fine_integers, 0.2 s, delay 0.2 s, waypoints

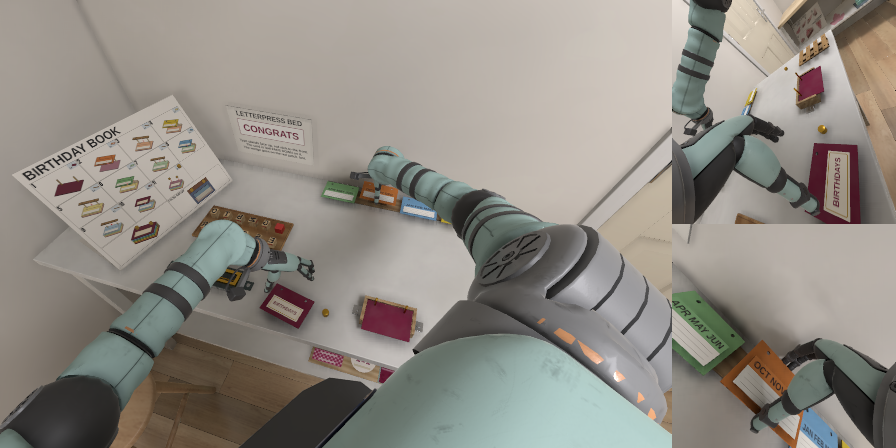R 490 -597 859, 0 0 -100, 56 -83 0, 72, tips 13 -6 105, 18 79 105, 4 79 105. L 379 -194 904, 0 0 -100, 34 94 0, 81, tips 13 10 103, 18 -89 104, 3 -90 105. Base. Head -40 49. Camera 64 -54 1499, 49 -42 -76, -64 -77 1
48995,-59681,85912,-30017,-9232,9,7201,1288,-571,10471,1777,7862,10519,378,7917,10540,37940,-19355,90404,5404,30943,1,8060,1270,1031,10332,1782,-8902,10426,342,-8951,10525,0,0,0,-6983,8501

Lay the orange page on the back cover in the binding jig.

46016,-56995,88656,-30009,-9230,7,5780,1279,-97,10560,1770,7725,10513,377,7724,10555,38006,-19397,90316,5404,30943,4,8060,1270,1031,10332,1783,-8901,10427,342,-8950,10525,22,12,-1,-6854,8521
